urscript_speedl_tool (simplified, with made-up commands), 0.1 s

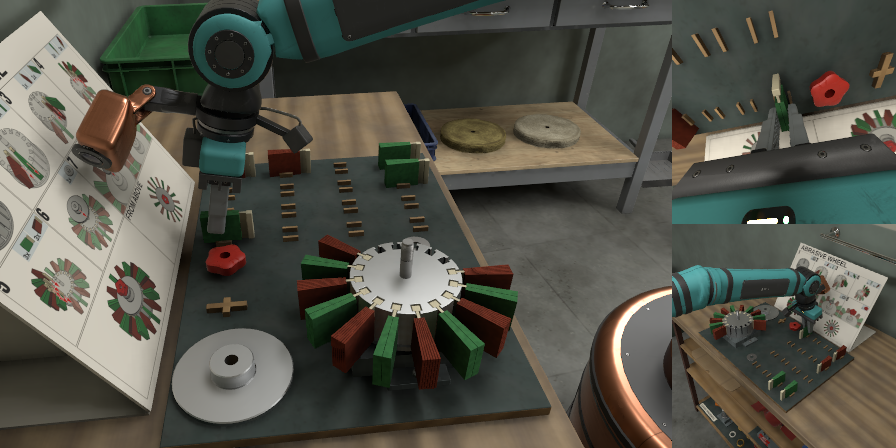R -155 395 585, -21 98 -3, 11 0 -99, 13. Camera 441, -1 57 82, 100 1 0

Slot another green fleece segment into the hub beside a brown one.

speedl(in_tool([-0.037, 0.010, -0.179, 0.02, 0.02, 0.08]), a=5)
rq_move(254)
